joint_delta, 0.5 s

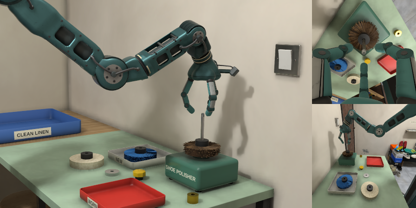R joints -11 43 79 20 -86 153, 622 145 231, 0 0 -100, -73 -68 0, 53, tips 0 -35 152, 31 18 152, -29 17 152. Torso joints 746. Base. Camera 305 -1165 479, 13 98 -17, 99 -13 1

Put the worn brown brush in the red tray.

R500457428506609460499t500501501i499500500m500501500 B500500500
